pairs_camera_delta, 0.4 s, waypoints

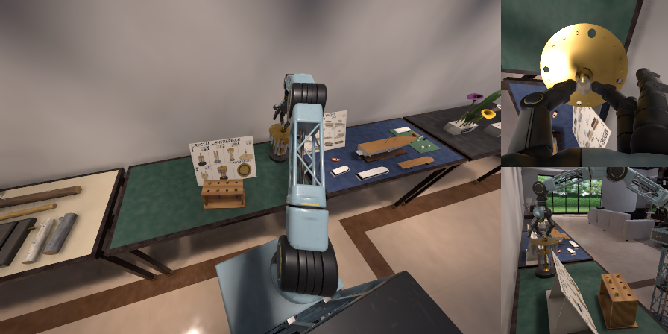R 233 -297 1156, -1 68 74, -30 -70 64, 23, tips 0 -25 175, 30 98 175, 0 21 177, -30 98 176. Base. Head -22 48. Camera 964, 0 -67 -74

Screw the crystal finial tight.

position x=+1 y=+0 z=+0 rotation rx=-0.2 ry=+28.3 rz=+30.7 grip=-15 thumb thumb_x=+0 thumb_y=+19 thumb_z=-7 index index_x=+0 index_y=+0 index_z=+0 middle middle_x=+0 middle_y=-27 middle_z=-12 ring ring_x=+0 ring_y=+0 ring_z=+0 | base forward=+0 left=+0 turn_left=+0.0
